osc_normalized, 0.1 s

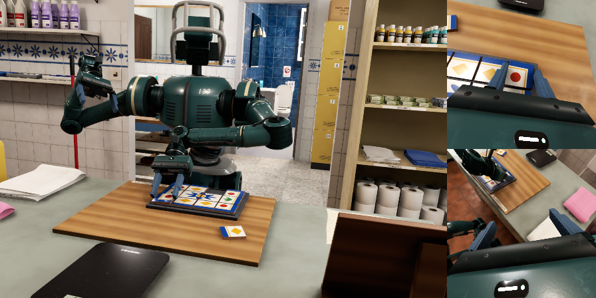R 302 -254 251, 57 54 -62, 80 -52 29, 110. L 508 68 46, 79 6 -61, 1 -100 -9, 54. Base. Camera 1425 441 413, -95 -22 -23, -23 97 5

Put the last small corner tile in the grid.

[0.000, 0.000, 0.000, 0.000, 0.000, 0.000, -1.00, 0.000, 0.000, 0.000, 0.000, 0.000, 0.000, -0.25, 0.000, 0.000, 0.000]
